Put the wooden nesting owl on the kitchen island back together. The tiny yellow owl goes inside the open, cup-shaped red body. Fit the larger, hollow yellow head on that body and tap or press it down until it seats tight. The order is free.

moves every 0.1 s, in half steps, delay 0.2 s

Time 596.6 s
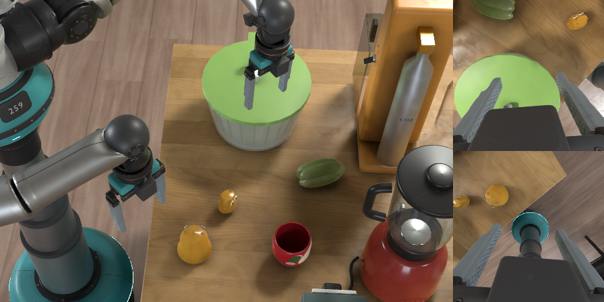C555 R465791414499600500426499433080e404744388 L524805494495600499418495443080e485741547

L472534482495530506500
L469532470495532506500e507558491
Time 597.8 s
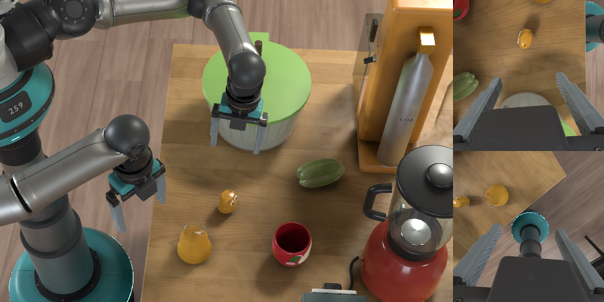C555 R465790414499600499426499433080e404743388 L508816469492600499402492519080e491769534

L491488467499522492500e510500471
L494490474500518494500e508500473
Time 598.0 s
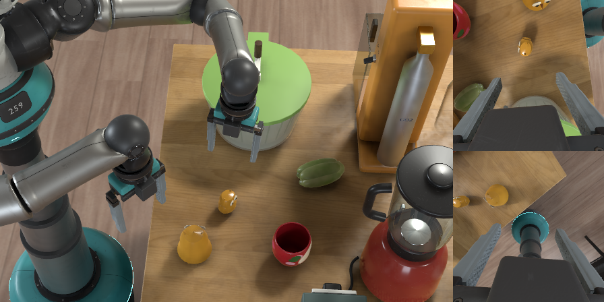C555 R465791414499600499426499433080e404743388 L506815464495600499405495531080e493770529

L495492482502512494500e505500484
L497494488500506496500e503498490
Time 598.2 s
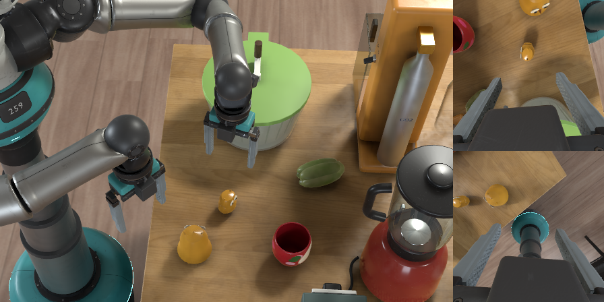C555 R465791414499600499426499433080e404744388 L505813460498600500407498538080e494770526

Le502498496
L500500500500502500500
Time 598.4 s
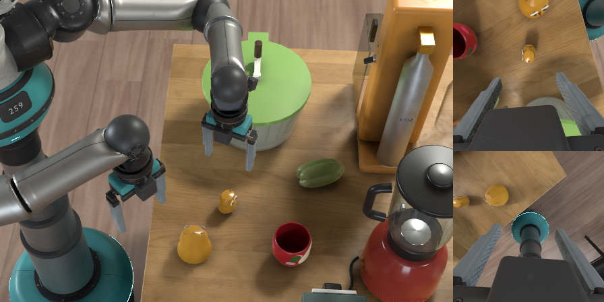C555 R465790414499600500426499433080e404743388 L505812459500600500409500542080e495770523

hold
L500500500500500500500
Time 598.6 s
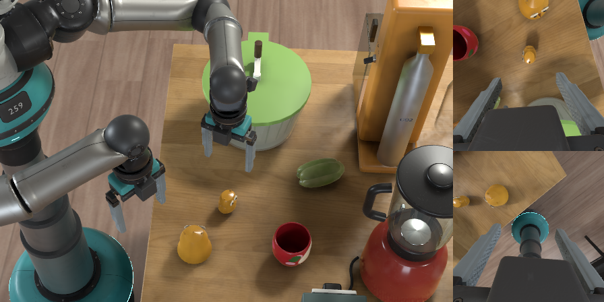C555 R465791414499600500426499433080e404744388 L505812458500600500409500542080e495769523

L500500500500498500476
L500512500
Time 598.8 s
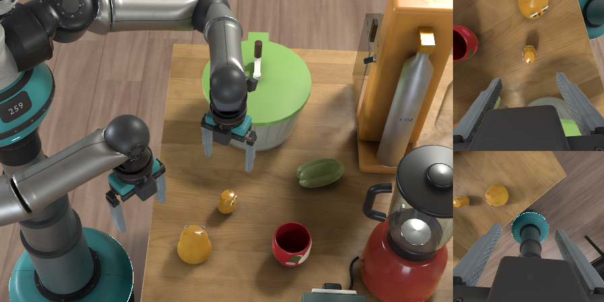C555 R465791414499600500426499433080e404744388 L505812458500600500410500543080e495769523

L500526500
L500544500
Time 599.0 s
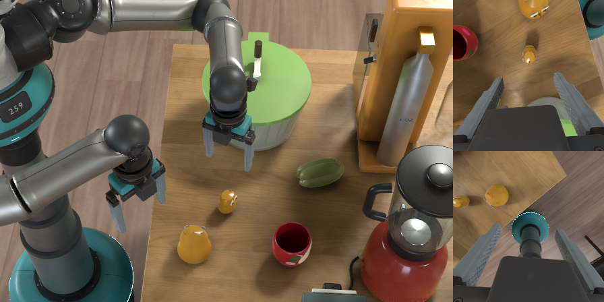C555 R465791414499600500426499433080e404744388 L505812458500600500409500542074e495769523

L500558500498500500500
L498564500
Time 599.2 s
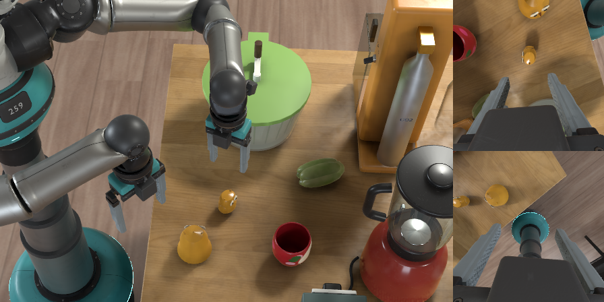C555 R465791414499600500426499433080e404744388 L505816458500600500409500542056e495770523

L498560500
L498552500
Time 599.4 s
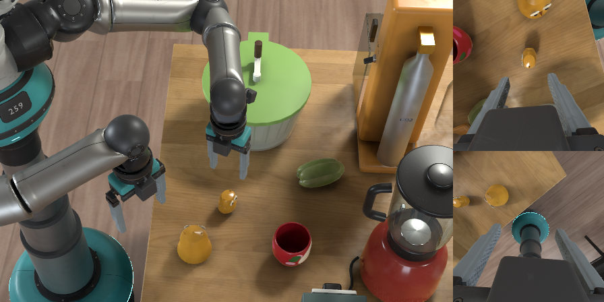C555 R465791414499600500426499433080e404744388 L505823458500600500409500542056e494772524

L500540500
L500522500
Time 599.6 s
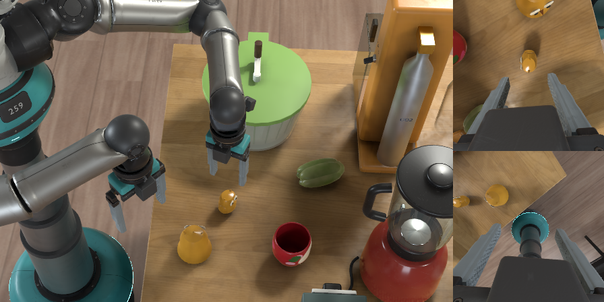C555 R465791414499600500426499433080e404744388 L504829458500600499409500542056e493774525

L500508500
hold
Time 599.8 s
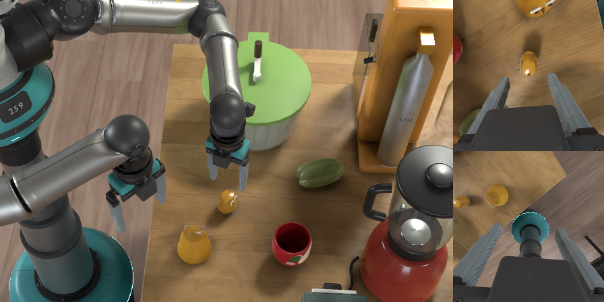C555 R465791414499600500426499433080e404744388 L505833459500600499409500542056e493775525

hold
L500518498500500502500
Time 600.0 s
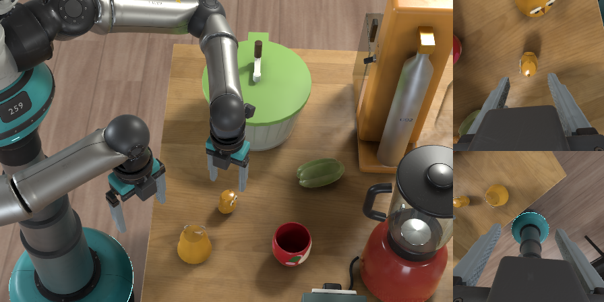C555 R465791414499600500426499433080e404744388 L505834458500600499409500542056e492776525

L500538498
L500556498
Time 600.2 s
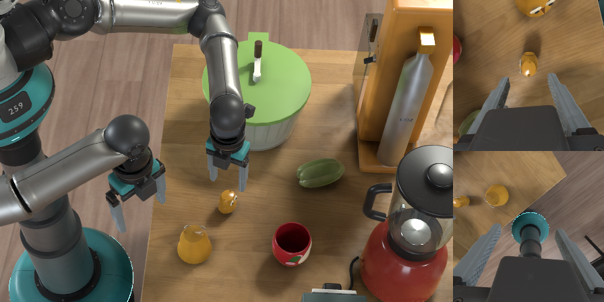C555 R465791414499600500426499433080e404744388 L505834458500600499409500542056e492776525

L500560498
L500552500
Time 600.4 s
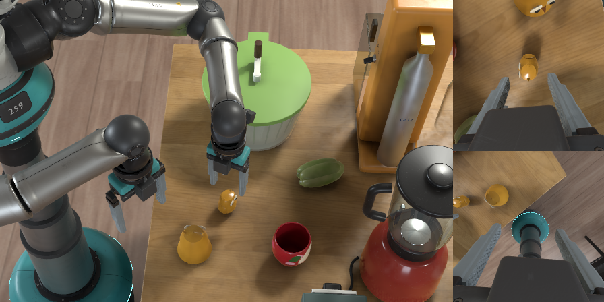C555 R465791414499600500426499433080e404744388 L505839458499600499409499542056e492777525

L500536500
L500518500
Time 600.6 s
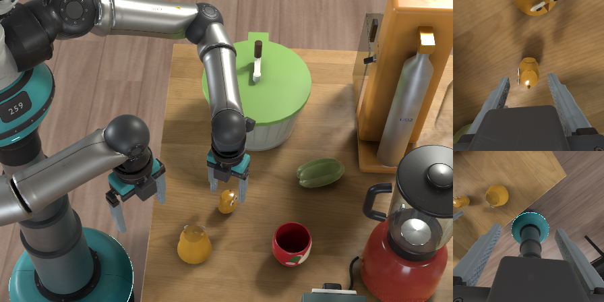C555 R465791414499600500426499433080e404744388 L504844458499600500409499542056e491780524

hold
hold
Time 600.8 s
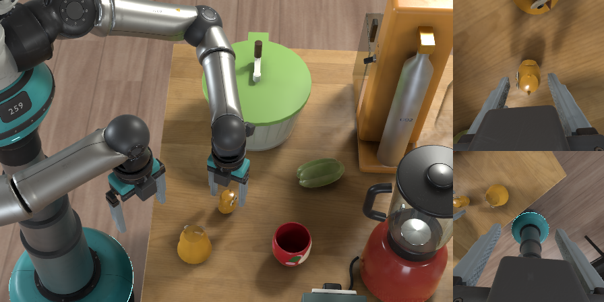C555 R465791414499600500426499433080e404744388 L504849458499600499409499542056e491781524

L500498500498500500497
hold
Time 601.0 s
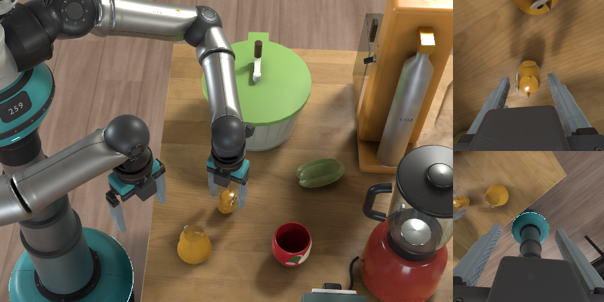C555 R465791414499600500426499433080e404744388 L504849458499600499409500542056e491781524

L500500500500500500497
hold
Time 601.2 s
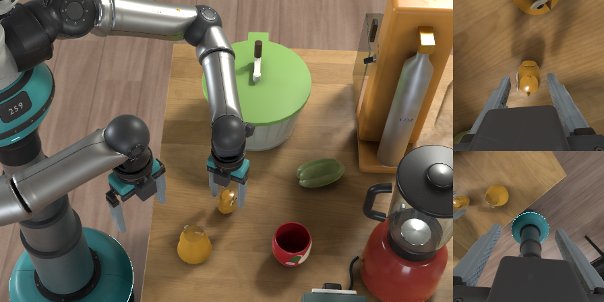C555 R465791414499600500426499433080e404744388 L504849458499600499409500542053e491781524

L500500500500500500497
hold
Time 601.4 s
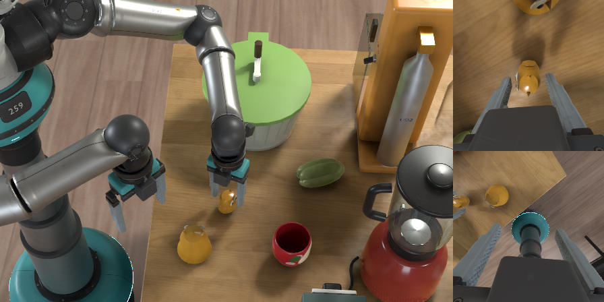C555 R465791414499600500426499433080e404744388 L504849458499600499409500542050e491781524

L500500500500500500497
hold
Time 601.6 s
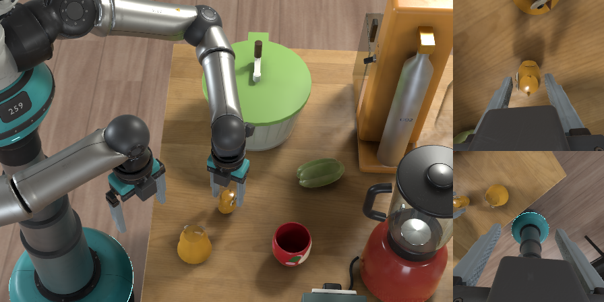C555 R465791414499600500426499433080e404744388 L504849458499600499409500542047e491781524

L500500500500500500497
hold
